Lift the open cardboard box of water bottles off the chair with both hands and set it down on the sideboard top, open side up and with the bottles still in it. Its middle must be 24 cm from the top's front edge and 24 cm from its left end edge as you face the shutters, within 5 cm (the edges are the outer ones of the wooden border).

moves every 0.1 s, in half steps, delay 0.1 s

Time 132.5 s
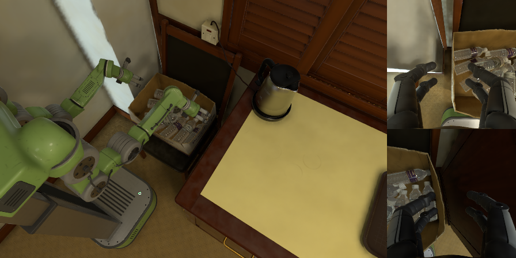C564 R508770400551585508569464438060t518462647i518538647m482538647r482462647e433707332 L415771460528586542584500446060t518538647i518462647m482462647r482538647e348729376

hold
hold
hold
R502516499t500503500i500497500m500497500r500503500 L502516501t500497500i500504500m500504500r500496500
R505536503t500505500i500495500m500495500r500505500 L505536505t500495500i500505500m500505500r500495500
R508556506t500505500i500495500m500495500r500505500 L510556506t500495500i500505500m500505500r500495500
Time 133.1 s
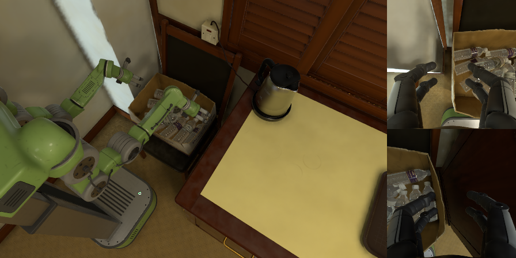C564 R508773401551586507569464438057t518463647i518537647m482537647r482463647e434708333 L415773460527587542584500446058t518537647i518464647m482464647r482536647e348729376

R511568509t500505500i500495500m500495500r500505500 L513566509t500495500i500505500m500505500r500495500
R511576509t500505500i500495500m500495500r500505500 L511576509t500494500i500505500m500505500r500495500
R510576508t500505500i500495500m500495500r500505500 L508576508t500494500i500505500m500505500r500495500
R505572505t500506500i500495500m500495500r500505500 L507572504t500494500i500506500m500506500r500494500
R503564503t500506500i500494500m500494500r500505500 L505564503t500494500i500506500m500506500r500494500
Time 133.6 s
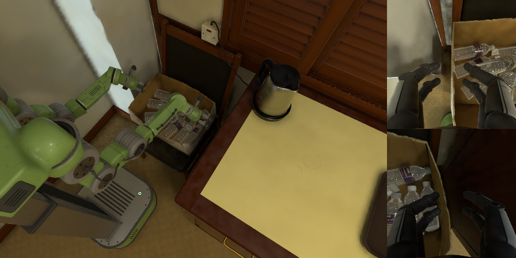C564 R511790403551586507569464438044t518470647i518530647m482530647r482470647e438712338 L418790463527587542584500446043t518529647i518470647m482470647r482530647e350730378

R501552502t500506500i500495500m500495500r500505500 L502550501t500494500i500506500m500506500r500494500
R500538500t500506500i500495500m500495500r500505500 L501538502t500494500i500506500m500506500r500494500
R500530500t500506500i500494500m500494500r500505500 L501530502t500494500i500506500m500506500r500494500
R500526500t500506500i500494500m500494500r500505500 L500526500t500494500i500506500m500506500r500494500
R500524500t500506500i500494500m500494500r500505500 L500524500t500494500i500506500m500506500r500494500
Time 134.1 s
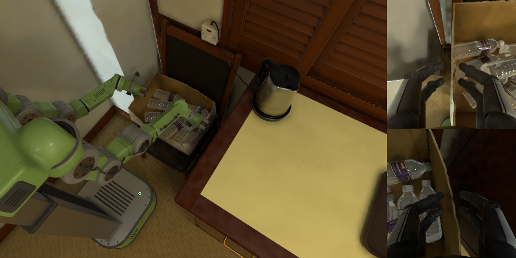C564 R512803404551586507569464438027t518480647i518523647m482523647r482477647e441714343 L419804464527587542584500446026t518520647i518479647m482479647r482521647e352730381

R500522500t500506500i500494500m500494500r500505500 L500524500t500494500i500506500m500506500r500494500
R500512500t500506500i500494500m500494500r500506500 Lt500494500i500506500m500506500r500494500
Rt500506500i500494500m500494500r500506500 L498504499t500494500i500506500m500506500r500494500
R498498499t500506500i500494500m500494500r500506500 Lt500494500i500506500m500506500r500494500
Rt500500499i500494500m500494500r500506500 Lt500499500i500506500m500506500r500494500
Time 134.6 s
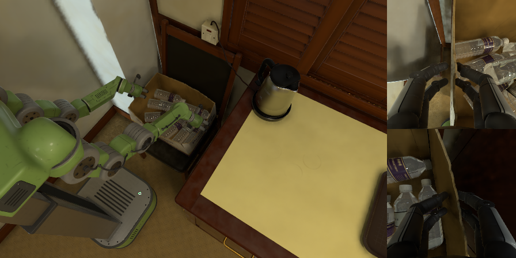C564 R512808404551586507569464438010t518488647i518514647m482514647r482485647e443715345 L419808464527587542584500446008t518511647i518487647m482487647r482513647e354730382

Ri500494500m500494500r500506500 Lt500500499i500506499m500506499r500499499
Rt500499499i500494500m500494500r500506500 Lt500496498i500502499m500502499r500496498
Rt500502499i500498499m500498499r500502499 Lt500484493i500517491m500517491r500480490
Rt500514494i500482490m500482490r500519490 Lt500473485i500532478m500532478r500464478
Rt500525486i500467477m500467477r500534477 Lt500467478i500540468m500540468r500456467
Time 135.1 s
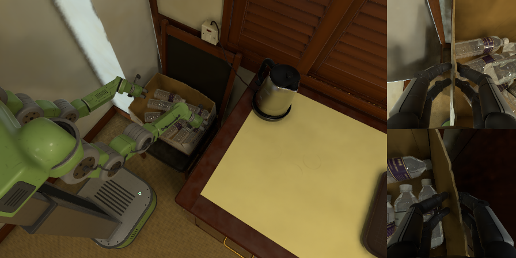C564 R512808404551586508569464438003t518488647i518507647m482508648r482489648e443715345 L419808464528586542584500446000t518509647i518494646m482494646r482510647e354730382

Rt500531480i500459467m500458466r500543466 Lr500458468
Rt500529481m500459467r500542468 L496496499t500469479
R499488498499500498500t500528482r500541469e501490504 L496488499e502492501
R499474498t500527483e501478504 L496476499e502480501
R499456498e501462504 L496458499e502464501
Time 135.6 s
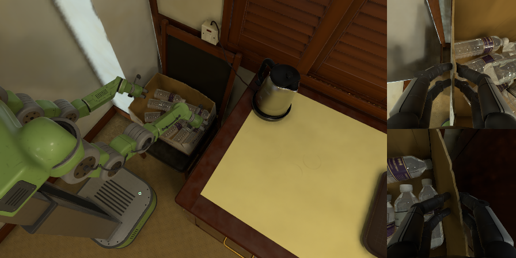C564 R512809404551586508570464438000t518492644i518506646m482506646r482492646e443714345 L419808464527587542584500446000t518508646i518495645m482495645r482508646e354729382

R500434500t500528482m500460468e501452502 L498436501e501456502
R504410505e498446501 L502410506e501452502
R500394506e495446497 L501394504e498452499
R500404506e496446501 L499402504e500450500
R502418506e502446506 L501418504e504450505
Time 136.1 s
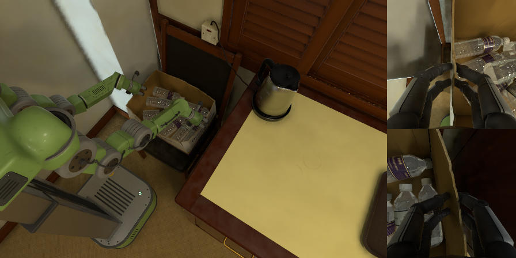C564 R511796404550586507570465438000t518492645i518505646m482506646r482491646e441701342 L418796463527587541584500446000t518507646i518495645m482495645r482508646e352717380

R502430506e505448509 L501432504e506450509
R502432506e503448510 L501434504e506450507
R501428504e502448508 L498432501e504452505
R498430501e502450508 L498432499e504452505
R495432497e502450508 L497434497e504452505
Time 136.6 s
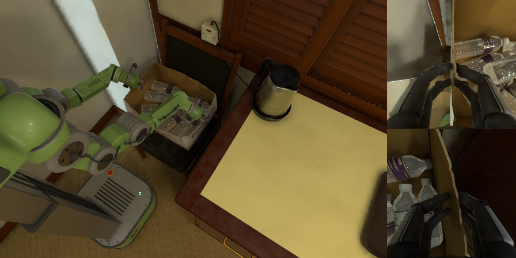C564 R512784404550586507570464438000t518492645i518505646m482506646r482491646e441691343 L419784464527587541584500446000t518507646i518495645m482495645r482508646e352707381

R495438497e503450510 L495440495e505452505
R496448499e506454513 L495448497e506454507
R496464499e512470520 L495464497e512470513
Re508488514 Le509490510
hold
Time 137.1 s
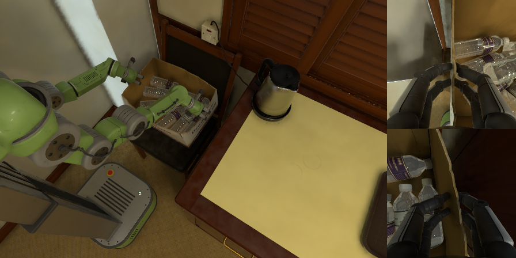C564 R512775405551586508570464438000t518492645i518505646m482506646r482491646e442680344 L419774464527587542584500446000t518507646i518495645m482495645r482508646e353696381

hold
L495478495
hold
R494468491 L495470491
R497450488 L497452488
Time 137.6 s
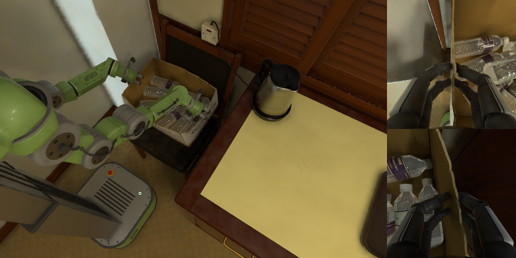C564 R512775405551586508570464438000t518492645i518505646m482506646r482491646e442680344 L419775464527587542584500446000t518507646i518495645m482495645r482508646e353696381

R500424485 L500424484
R501400479 L500400477
R500384475 L501386473
R501376473 L500380471
R501374473 L503376472
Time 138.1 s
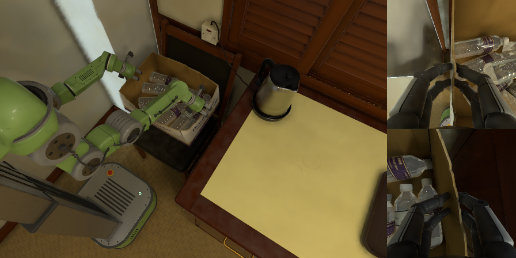C564 R513759401550586508570465438000t518492645i518505646m482506646r482491646e438678335 L420759461527587542584500446000t518507646i518495645m482495645r482508646e350697376

R503374474 L503374474
R503376474 L503376474
R503374474 L503378472
R501372473 L500376471
R501372473 L500374471
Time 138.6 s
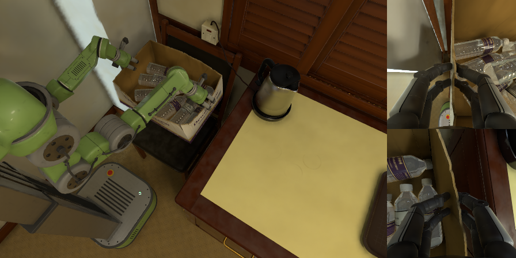C564 R515731395550586508570465438000t518492645i518505646m482506646r482491646e434671328 L422731454527587542584500446000t518507646i518495645m482495645r482508646e350694375

R500372471e506482498 L500374471
R500372471e510496506 L500376469
R502374468e512496507 L502376468e521474515
R504376462e517492508 L507378463500500500500e536462519
R507386448499504496500e513496509 L510390452e536456511
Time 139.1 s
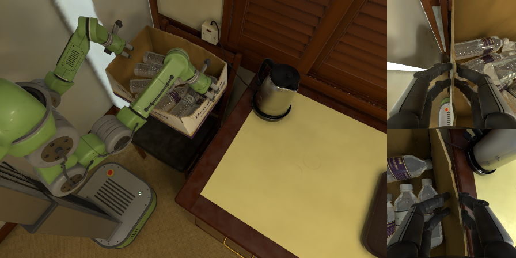C564 R517702388550586508570465438000t518492645i518505646m482506646r482491646e435667326 L424702448528586542584500446000t518507646i518495645m482495645r482508646e355687377

R513398432 L517398440500502500500
R516420415499504498500 L523424423500504500500
R520446399499506496500e510504475 L530448411500504500500
R525468392499506496500e510522475 L534472404498506501500e515488473
R526482391497506497500e507516473 L537484407498506499500e513492472
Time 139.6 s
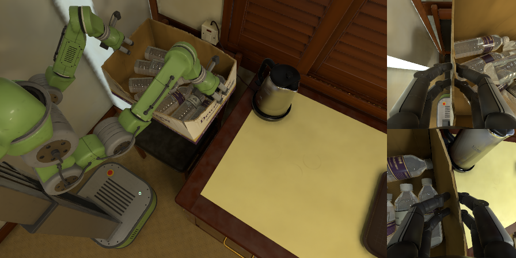C564 R523684370551586508569465436000t518492645i518505646m482506646r482491646e437667322 L431683432528586542583500444000t518507646i518495645m482495645r482508646e362679375

R530484397497508497500e505504472 L540488410497506497500e514494475
R530488398496508495500e505502474 L543490414496508495500e519496478
R535484399496508495500e510496477 L547488415496510495500
R535482399496508495500e517502479 L548486418496510493500e520488490
R540482402496508493500e519490480 L553484419494510491500e535490482
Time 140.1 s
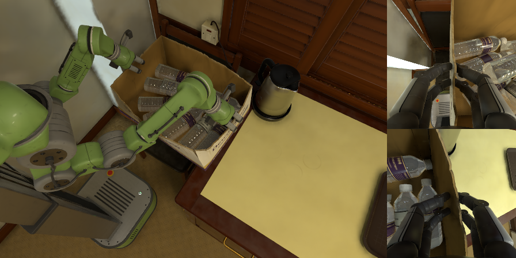C564 R534685343551586504565464433000t518492645i518505646m482506646r482491646e439669314 L445685409532587538579498438000t518507646i518495645m482495645r482508646e366679367

R544484403496510493500 L555486421494512491500
R549482406496510493500 L562482423493512489500
R553480411496508493500 L566482428493512489500
R556480416495508491500 L569482432493512489500
R560480422495508491500 L571482435493512489500
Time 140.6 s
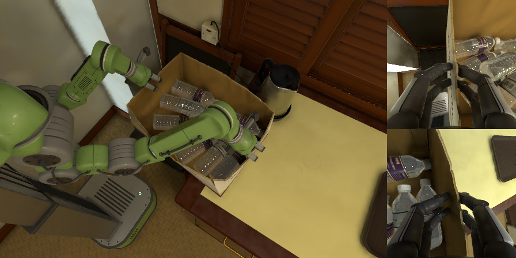C564 R549686318553585499560462430000t518492645i518505646m482506646r482491646e447667308 L464685389541586530572489431000t518507646i518495645m482495645r482508646e376677362

R564478424495508491500 L574480436493510489500
R566476428495508491500 L576478438493510489500
R568476430495506491500 L574478438493510489500
R568476430496504493500 L574478438495508489500
R569474432496504493500 L574476436495506489500
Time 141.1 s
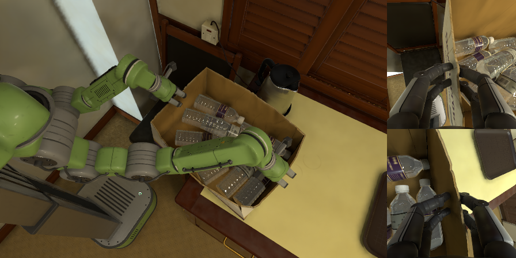C564 R570687298555583494555458427000t518492645i518506646m482507646r482491646e462663303 L488686372548585521565482426000t518508646i518495645m482495645r482508647e389671357

R571472433 L573476434495506491500
R571474435497502490500 L571476435496504493500
R570476436 L570476436
R556486446 L556486446498502492500i500538470m500538470r500458467
R539498460 L538500458
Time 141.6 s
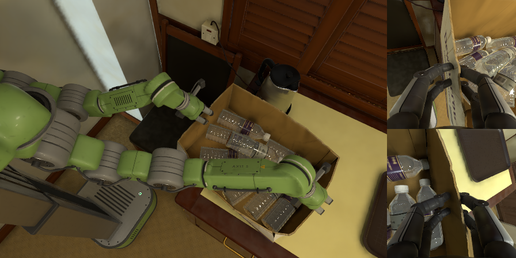C564 R595688278556583493553458427000t518492645i518506646m482507647r482491646e483649293 L513688353550585518562479425000t518508646i518495645m482495645r482508647e406654349

R517508479 L517508477
R502502493 L501502489
R492494500 L491494498
R486492504 L486492502
R486488502 L486488502
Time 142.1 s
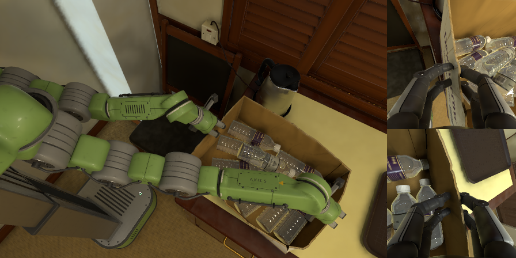C564 R601695273556582492553457427000t518492645i518506646m482507647r482491646e487648291 L520696348551584517562478425000t518508646i518495645m482495645r482508647e408652347

hold
hold
R492496500t500521488i500469479m500468479r500532480 L492498500t500476487i500529481m500529481r500467479
Rt500506497i500490495m500490495r500510495 L492496500t500493497i500509496m500509496r500489496
R490492501t500499500i500501500m500501500r500499500 L490492501t500501500i500499500m500499500r500501500
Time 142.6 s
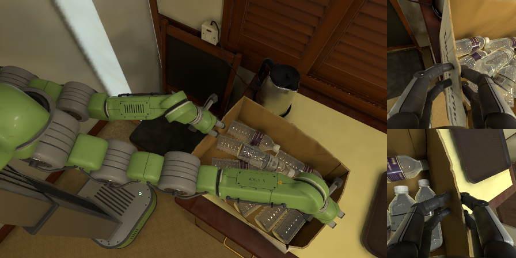C564 R601696273557582492553456427000t518492645i518506646m482507647r482491646e487648291 L520696348553583517561477425000t518508646i518495645m482495645r482508647e409651347

R490488501t500499500m500501500r500498500 L490488501t500501499
R490472501t500499500i500501500m500502500r500498500 L490472501t500501499i500499500m500499500r500501499
R490458501t500499499i500502499m500502499r500499499 L488456501t500502499i500499499m500499499r500502499
R492442500t500494500i500508499m500508499r500494500 L490436501t500505500i500494500m500493500r500506499
R492426502t500487501i500516499m500516499r500488501 L492422500t500512500i500487501m500487501r500512499
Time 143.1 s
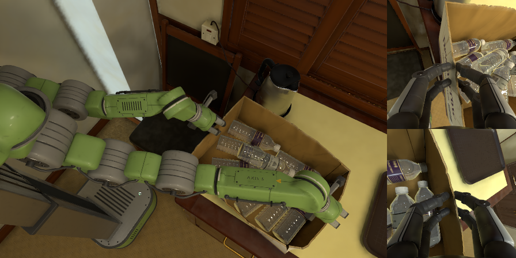C564 R601688273559581491551455427005t518489645i518510647m482511647r482489646e488645291 L519688348554583516561476424004t518512647i518493645m482493645r482513647e409648347

R485416504t500482501i500520500m500521499r500483501 L485414500t500516500i500482501m500482501r500518498
R474418505t500480501i500520500m500520500r500481501 L475416500t500517500i500480501m500480501r500518500
R456428506t500483500i500516500m500516500r500483500 L459420501t500516500i500480501m500480501r500517500
R438438509t500491500m500509500 L447428502
R424452510 L444446501r500506500
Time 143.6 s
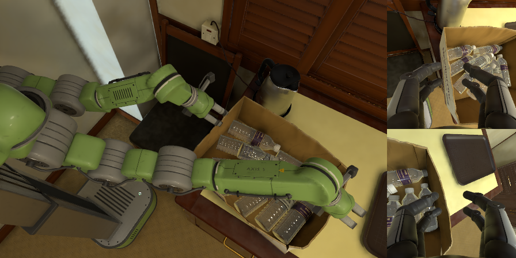C564 R596670274559580491551455427051t518466646i518532646m482534646r482468647e485641292 L515668348554583516561475424046t518532647i518471646m482471646r482532646e409644347

R423462513 L452464500i500496500r500502500
R434472510 L471482502
R450480507 L490496501m500499500
R470492504e472464505 Le504496499
hold
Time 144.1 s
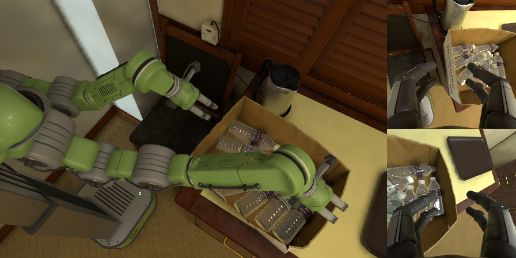C564 R579659277559580491551454427059t518462646i518537646m482538646r482462647e472641294 L506660349553583516561476424060t518538647i518462647m482463647r482538646e406646347

hold
hold
hold
hold
R494496500 L494496500
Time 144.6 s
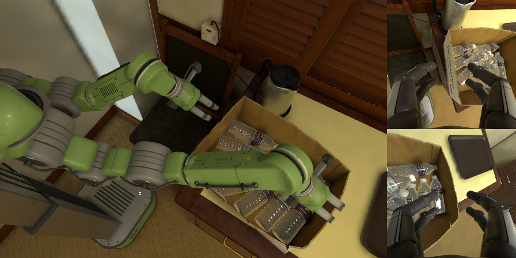C564 R578660277558581491552455427059t518462646i518537646m482538646r482462647e471640294 L507660349553583516561476424060t518538647i518462647m482462647r482538646e406646347

R492496502 L492494502
hold
R496498499
hold
hold
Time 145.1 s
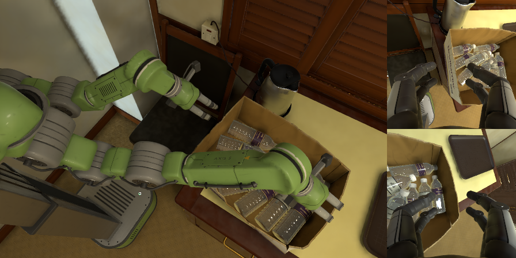C564 R578660277558581491552455427059t518462646i518537646m482538646r482462647e471640294 L506660349553583516561476424060t518538647i518462647m482462647r482538646e406646347

hold
hold
L496498499
hold
hold
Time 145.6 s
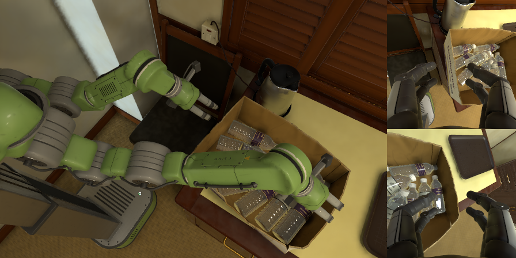C564 R578660277558581491552455427059t518462646i518537646m482538646r482462647e471640294 L506660349553583516561476424060t518538647i518462647m482462647r482538646e406646347

done
